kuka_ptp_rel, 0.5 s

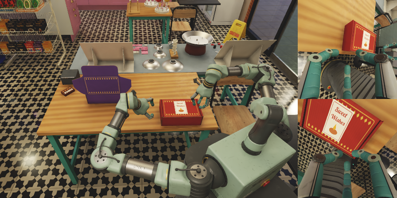R joints 106 43 -90 115 -110 102 -22, 453 -149 163, 9 15 -98, -44 -88 -18, 28, tips 0 -22 146, 19 11 147, -19 11 146. L joints 82 51 -66 104 -101 81 -42, 536 143 179, 22 -63 -74, 25 -70 67, 50, tips 0 33 147, 29 -16 146, -29 -16 147. Torso joints 247. Base. Camera -156 534 985, 65 -36 -67, -48 -88 1

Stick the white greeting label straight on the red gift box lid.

R: PTP_REL {A1 0.12, A2 18.75, A3 5.42, A4 10.28, A5 5.88, A6 -2.93, A7 -5.54}
R: GRIP(28.0)
L: PTP_REL {A1 -0.03, A2 -0.08, A3 -0.04, A4 -0.23, A5 0.03, A6 0.01, A7 -0.16}
L: GRIP(49.6)
